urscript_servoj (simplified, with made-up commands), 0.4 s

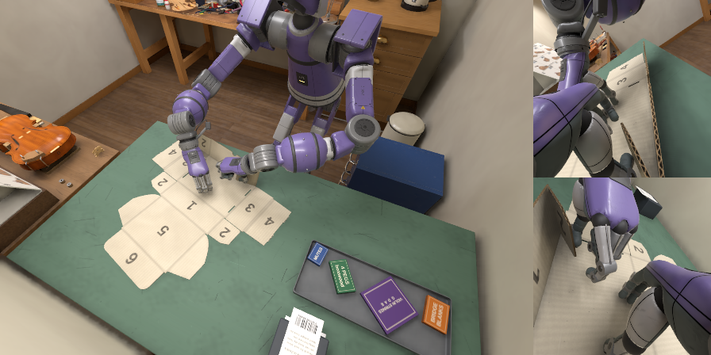R joints 79 24 -44 75 62 -69 -26, 610 -74 18, 0 -1 -100, 55 83 -1, 63, tips 15 8 124, 22 85 125, 4 85 125, -12 86 122. L joints 96 33 -81 84 99 -44 -39, 552 5 29, 5 -17 -98, -24 95 -17, 33, tips 15 -14 109, 15 -80 110, 6 -44 74, -10 -41 66. Torso joints 400. Base. Camera 933 406 747, -50 -33 -80, -55 83 0
right: servoj([1.3761, 0.4114, -0.7647, 1.3115, 1.0896, -1.2041, -0.4572])
right: rq_move(89)
right: set_thumb([0.015, 0.008, 0.124])
right: set_index([0.022, 0.085, 0.125])
right: set_middle([0.004, 0.085, 0.125])
right: set_ring([-0.012, 0.086, 0.122])
left: servoj([1.6699, 0.5839, -1.4071, 1.4625, 1.7256, -0.7652, -0.6802])
left: rq_move(167)
left: set_thumb([0.015, -0.014, 0.109])
left: set_index([0.015, -0.080, 0.110])
left: set_middle([0.006, -0.044, 0.074])
left: set_ring([-0.010, -0.041, 0.066])
set_torso([0.400])
set_base([0.000, 0.000, 0.0000])

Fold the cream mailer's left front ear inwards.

right: servoj([1.3780, 0.4002, -0.7861, 1.2739, 1.0808, -1.2254, -0.4639])
right: rq_move(99)
right: set_index([0.022, 0.085, 0.126])
right: set_middle([0.005, 0.079, 0.126])
right: set_ring([-0.012, 0.085, 0.122])
left: servoj([1.6771, 0.5421, -1.3476, 1.3363, 1.8190, -0.8708, -0.8447])
left: set_thumb([0.016, -0.014, 0.109])
left: set_middle([0.006, -0.043, 0.075])
set_base([0.000, 0.000, -0.0003])
